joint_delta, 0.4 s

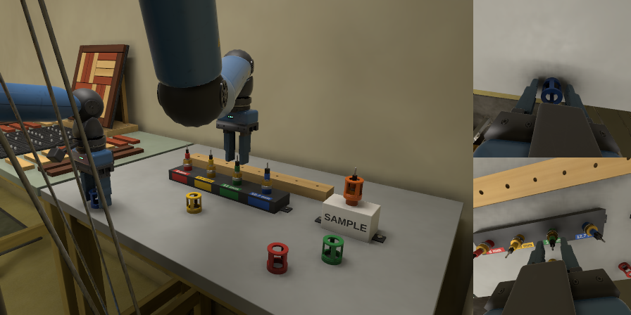R joints -26 12 89 0 -102 26, 469 -26 952, 0 0 -100, 0 -100 0, 33. L joints -8 -35 117 0 -82 7, 210 198 870, 0 0 -100, -1 -100 0, 54. Torso joints 830. Base. Camera -167 -515 1203, 76 58 -30, 61 -79 0

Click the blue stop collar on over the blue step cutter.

R500500500500500500501 L501501497500502499460
